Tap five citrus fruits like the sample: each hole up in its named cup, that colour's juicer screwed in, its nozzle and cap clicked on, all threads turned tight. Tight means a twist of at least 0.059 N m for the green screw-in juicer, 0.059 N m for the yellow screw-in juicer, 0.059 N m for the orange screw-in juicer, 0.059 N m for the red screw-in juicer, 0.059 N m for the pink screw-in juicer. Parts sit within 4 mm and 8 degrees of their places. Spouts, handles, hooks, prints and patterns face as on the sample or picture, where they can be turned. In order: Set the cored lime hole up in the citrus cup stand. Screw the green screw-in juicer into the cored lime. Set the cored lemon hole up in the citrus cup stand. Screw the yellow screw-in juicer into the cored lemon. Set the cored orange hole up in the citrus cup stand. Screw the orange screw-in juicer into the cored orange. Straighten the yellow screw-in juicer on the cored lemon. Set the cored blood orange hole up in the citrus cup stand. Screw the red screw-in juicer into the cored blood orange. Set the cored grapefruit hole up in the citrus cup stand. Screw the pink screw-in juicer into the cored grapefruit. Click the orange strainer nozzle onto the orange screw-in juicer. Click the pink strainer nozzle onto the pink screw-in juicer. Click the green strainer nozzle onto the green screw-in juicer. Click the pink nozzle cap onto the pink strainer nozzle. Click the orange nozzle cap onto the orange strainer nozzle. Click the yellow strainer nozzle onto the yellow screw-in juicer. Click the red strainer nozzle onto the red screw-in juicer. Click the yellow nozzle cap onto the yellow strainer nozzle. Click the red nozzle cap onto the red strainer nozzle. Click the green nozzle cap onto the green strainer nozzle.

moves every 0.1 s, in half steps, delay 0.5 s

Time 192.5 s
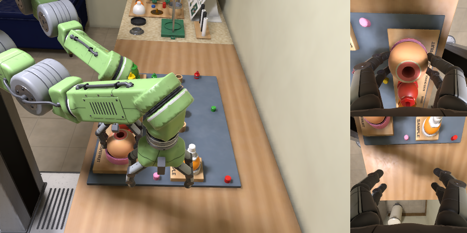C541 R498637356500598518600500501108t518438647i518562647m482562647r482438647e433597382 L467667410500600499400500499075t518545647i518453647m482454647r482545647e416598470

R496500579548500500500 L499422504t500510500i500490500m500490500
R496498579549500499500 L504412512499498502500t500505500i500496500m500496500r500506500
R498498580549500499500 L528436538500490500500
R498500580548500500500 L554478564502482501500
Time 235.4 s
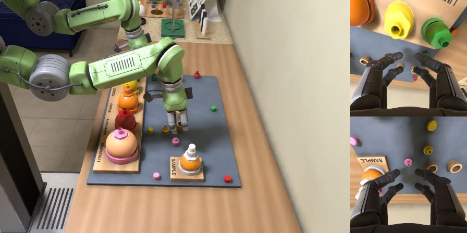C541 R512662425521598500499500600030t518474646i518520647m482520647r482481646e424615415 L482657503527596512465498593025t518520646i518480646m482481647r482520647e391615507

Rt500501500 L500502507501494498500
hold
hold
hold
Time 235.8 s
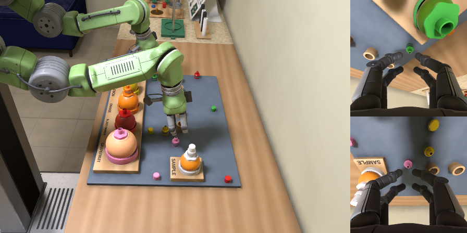C541 R512665426521598500499500600021t518479646i518516646m482516646r482484645e423616415 L487664520524594523432500573025t518520646i518480646m482481647r482520647e395617508

hold
R498500499
R499500497 L499498497
hold
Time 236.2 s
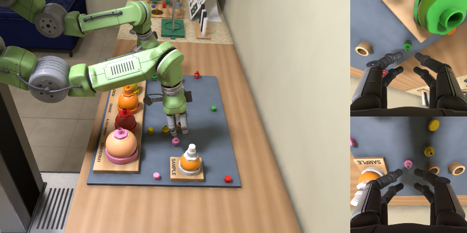C541 R512664425521598500499500600024t518480647i518520647m482520647r482480647e423616415 L488665522524594524428500570025t518520646i518480646m482481647r482520647e397617508

L498498499
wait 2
R500514500500502500500
R502528501
R504536501
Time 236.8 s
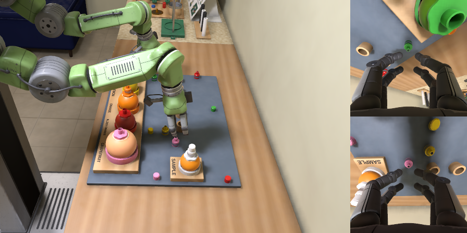C541 R512665425521598500499500600024t518480647i518520647m482520647r482480647e423616415 L488665522524594524428500570025t518520646i518480646m482481647r482520647e397617508

R504532501
R503530499
R503524499
R500512500498500499500
hold
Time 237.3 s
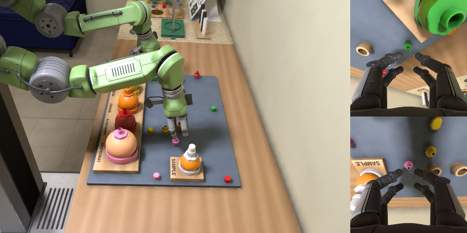C541 R513668425520598500500500600024t518480647i518520647m482520647r482480647e424616415 L488665522524594524428500570025t518520646i518480646m482481647r482520647e397617508

R497498501
hold
hold
Rt500505500i500495500m500495500r500505500
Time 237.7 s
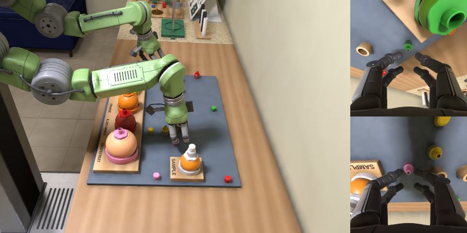C541 R514674425521598500500500600024t518480647i518520647m482520647r482480647e424618415 L488665522524594524428500570025t518520646i518480646m482481647r482520647e397617508

hold
Rt500505500i500495500m500495500r500505500
Rt500505500i500495500m500495500r500505500
Rt500505500i500495500m500495500r500505500
Rt500505500i500495500m500495500r500505500
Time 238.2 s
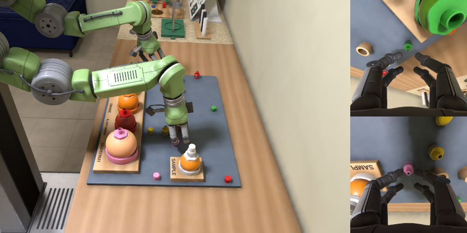C541 R514675425521598500500501600024t518480647i518520647m482520647r482480647e424618415 L488665522524594524428500570025t518520646i518480646m482481647r482520647e397617508

Rt501500500i500499500m500495500r500505500
Rt500499500m500495500r500505500
Rm500495500r500505500
Rt500502499i500497499m500499499r500501499
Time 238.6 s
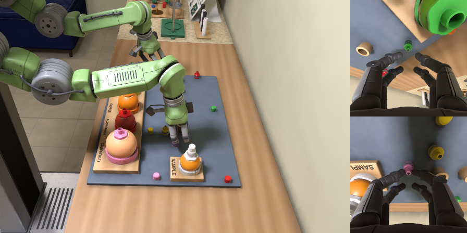C541 R514675425521598500500501600011t518487647i518514647m482514647r482486647e424618415 L488665522524594524428500570025t518520646i518480646m482481647r482520647e397617508

Rt500506498i500492497m500495497r500505497
Rt500509497i500488495m500491495r500509495
Rt500508497
Ri500487495
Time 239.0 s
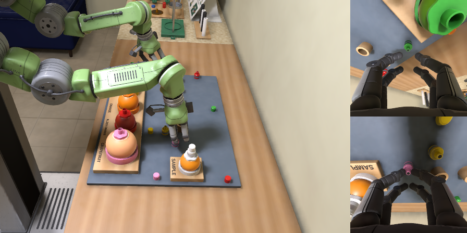C541 R514675425521598500500501600010t519487647i518513647m482509647r482491647e424618415 L488665522524594524428500570025t518520646i518480646m482481647r482520647e397617508

Ri500488495
Rt500506498
hold
R498490499
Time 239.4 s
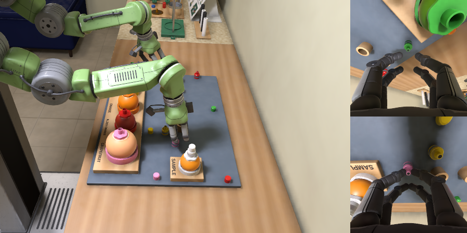C541 R514675425521598500500501600008t518489646i518513647m482506645r482494645e424618415 L488665522524594524428500570025t518520646i518480646m482481647r482520647e397617508

R498472499
R496448499500502500500e503492499
R488430497500508500500e502490501
R469428489500524500500 Le503508499
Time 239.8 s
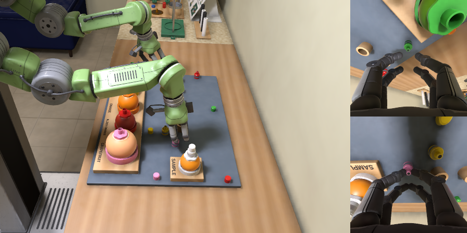C541 R514675425521598500500500600008t518489646i518513647m482506645r482494645e424618415 L488665522524594524428500570025t518520646i518480646m482481647r482520647e397617508

R442438476500548500500
R418452468502566501500
R410456465502572501500i500487495
R412456464501572503500
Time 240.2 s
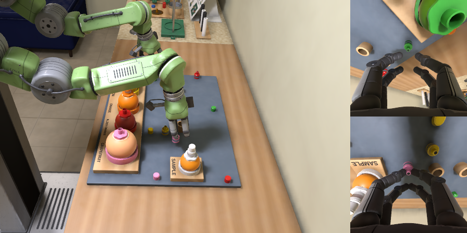C541 R514668425521598499501500600008t518489647i518513647m482506645r482494645e424617415 L488665522524594524428500570025t518520646i518480646m482481647r482520647e397617508

R413458465499572502500
R413458465499572502500
R413458465501572503500
R419460466501568503500
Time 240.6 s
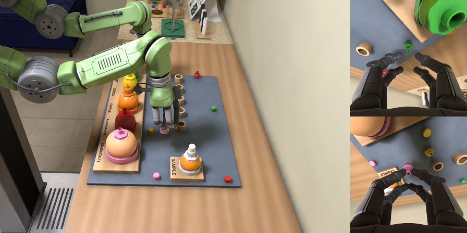C541 R501655420520598493535500594008t518489647i518513647m482506645r482494645e417616414 L488665522524594524428500570025t518520646i518480646m482481647r482520647e397618508

R429466470499560502500
R444478475499546502500e468478494
R463494483499532502500e481496497
R479504491499518502500e491504496
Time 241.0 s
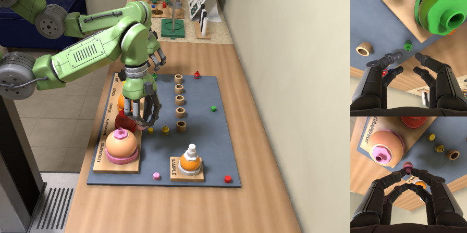C541 R483647412514598484576499565008t518489647i518512647m482506645r482494645e404612412 L488665522524594524428500570025t518520646i518480646m482481647r482520647e397618508

Re497502498
hold
R497500501
hold
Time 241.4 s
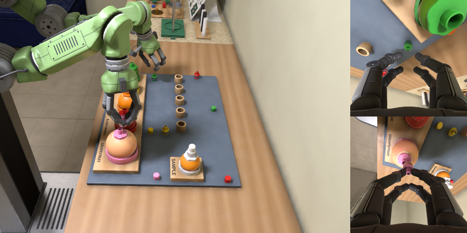C541 R470641407507598480595499532008t518489647i518512647m482506645r482494645e394606411 L488665522524594524428500570025t518520646i518480646m482481647r482520647e397618508

hold
hold
hold
R500510500
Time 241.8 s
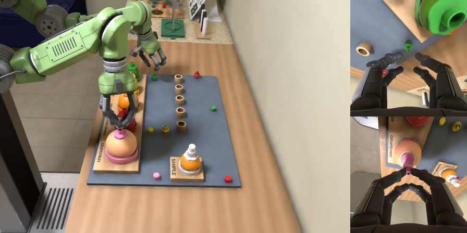C541 R469641406506598480596500527008t518489647i518512647m482506645r482494645e393606410 L488665522524594524428500570025t518520646i518480646m482481647r482520647e397618508

R499518502
R499522502
R497518501
R497510501
hold
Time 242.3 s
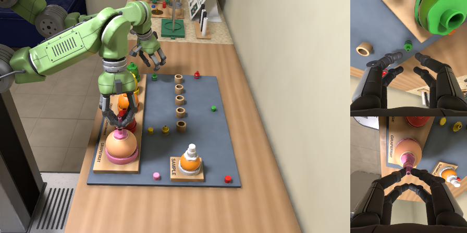C541 R469641406506598480596500527008t518489647i518512647m482506645r482494645e393606410 L488665522524594524428500570025t518520646i518480646m482481647r482520647e397618508

hold
hold
hold
hold
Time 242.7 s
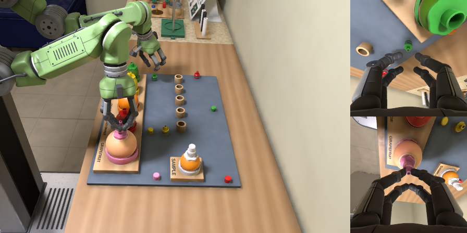C541 R469645406506598480596500527007t518489647i518512647m482506645r482494645e393609410 L488665522524594524428500570025t518520646i518480646m482481647r482520647e397618508

hold
R497512498t500510495i500481490m500486493r500514493
R497524498t500516492i500473485m500478488r500522488
R497530498t500517492i500472484m500477487r500523487
R494534498t500518491i500474485
R493538496i500474486
R492542497t501518492i500477489m500481489r500519489
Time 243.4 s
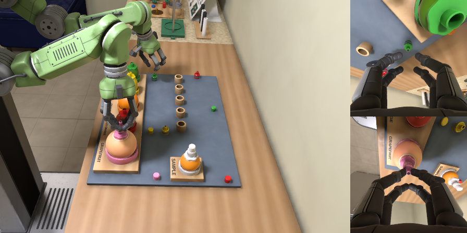C541 R469646406506598480596500527007t518489647i518512647m482506645r482494645e393609410 L488665522524594524428500570025t518520646i518480646m482481647r482520647e397618508

R492542497t501513495i500483494m500487494r500513494
R494540498499500504500t501508497i500489497m500493497r500507497
R497530498t501506498i500491498m500495498r500505498
R498520499
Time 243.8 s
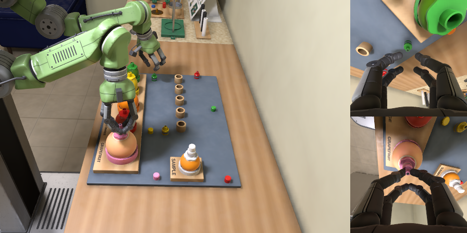C541 R469648406506598480596499527007t518488647i518511646m482505645r482495645e392611410 L488664522524594524428500570025t518520646i518480646m482481647r482520647e397618508

R497510501
R499504502
R497502501
hold
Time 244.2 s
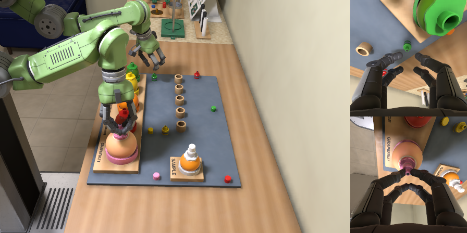C541 R469649406508598481596497527008t518488646i518512645m482505645r482494645e392611410 L487664522524594524428500570025t518520646i518480646m482481647r482520647e397618508

Rm500494497
R497504501t500508497
hold
hold
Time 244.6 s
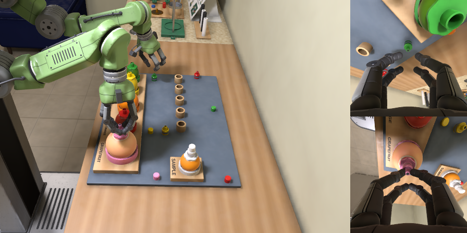C541 R469649406506598481596499527008t518487646i518511645m482506646r482494646e392610410 L488665522524594524428500570025t518520646i518480646m482481647r482520647e397618508

hold
Rt500507498m500495498r500505498 L503514502
R497502498t500502499i500499499m500502499r500498499 L507528504
Rt500496500i500506501m500510501r500490501 L507536507
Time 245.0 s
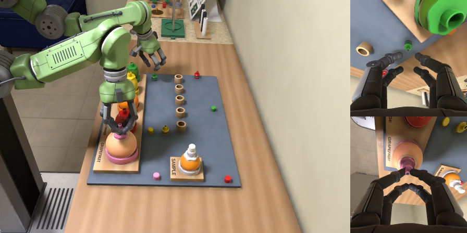C541 R469648406506598481596499527008t518487647i518511646m482506645r482494645e392610410 L488664522524594524428500570025t518520646i518480646m482481647r482520647e397618508

Rt500494500i500508501m500513501r500488501 L507534507
Rt500494500i500508501 L506530506
R497496501t500495500 L504522505
R497478501t500498500i500502500
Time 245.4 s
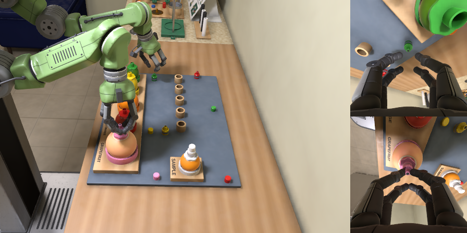C541 R469648406506598481596499527008t518487647i518511646m482506645r482494646e392610410 L489666522524594525428500570025t518520646i518480646m482481647r482520647e397618508

R497462501t500501500r500499500 L497502501
R497458501t500501500
R497464501e507482500
R500478500e507492500
